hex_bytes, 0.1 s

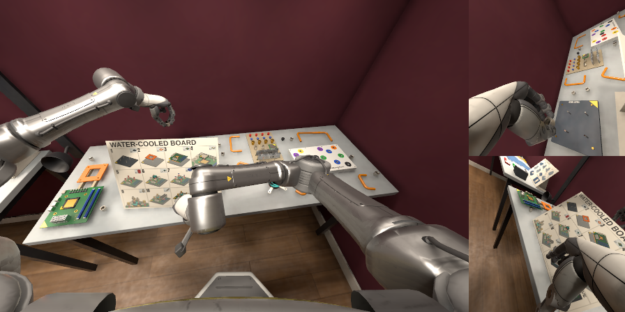R -146 542 202, 4 100 3, -78 1 63, 104, tips 9 -10 133, 25 112 135, 7 113 135, -11 113 131. L -296 403 573, -2 100 8, -66 4 -75, 11, tips 16 -38 134, 26 -65 135, 7 -64 135, -11 -47 60. Base. Camera 1458, 0 73 68, 100 0 0

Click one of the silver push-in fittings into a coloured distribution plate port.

80A7FF7FE80080080000080080080080080080080080080080080080080180C7FB800800800FFF8008008008008008008008008008008008008427C77C7
